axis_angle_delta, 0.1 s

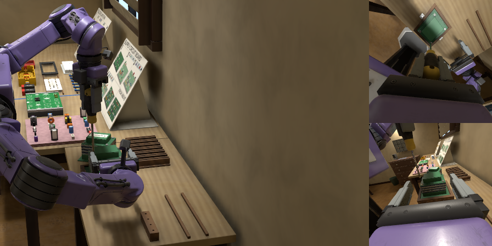R 380 -99 922, 2 100 0, 100 -2 0, 94. L 340 -18 1046, 0 0 -100, 56 -83 0, 31. Base. Camera 120 -1618 1591, 28 90 -35, 96 -29 2

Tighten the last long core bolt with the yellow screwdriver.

right position: 0.0 0.0 0.0
left position: 0.7 0.4 2.8; rotation: 0.00 0.00 1.00 25.2; gripper: 0.0
base: 0.0 0.0 0.0
